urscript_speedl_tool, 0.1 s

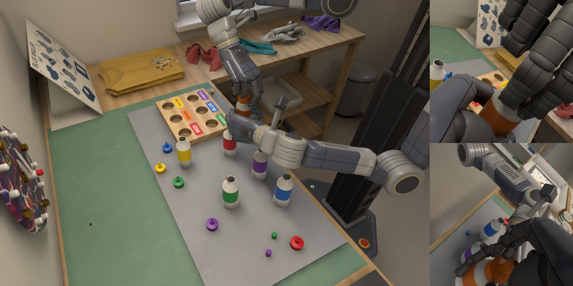R 77 472 641, 2 100 1, 59 -1 -81, 40, tips 15 19 125, 24 74 125, 6 74 125, -10 40 66, -21 39 60. L 78 547 661, 13 37 92, 99 -1 -14, 17, tips 15 -29 124, 24 -60 124, 6 -63 125, -10 -43 56, -22 -42 51. Base. Camera 731, -1 71 70, 100 1 0

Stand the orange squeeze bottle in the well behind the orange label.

speedl(in_tool([0.005, -0.005, 0.003, 0.03, 0.01, -1.89]), a=5) # right
rq_move(150) # right
set_thumb([0.000, 0.000, 0.000]) # right
set_index([0.000, 0.000, 0.000]) # right
set_middle([0.000, 0.000, 0.000]) # right
set_ring([0.000, 0.000, 0.000]) # right
set_little([0.000, 0.000, 0.000]) # right
speedl(in_tool([-0.012, 0.031, -0.005, -1.12, -0.04, 0.41]), a=5) # left
rq_move(250) # left
set_thumb([0.000, 0.000, 0.000]) # left
set_index([0.000, 0.000, 0.000]) # left
set_middle([0.000, 0.000, 0.000]) # left
set_ring([0.000, 0.000, 0.000]) # left
set_little([0.000, 0.000, 0.000]) # left
set_base([0.000, 0.000, 0.00])
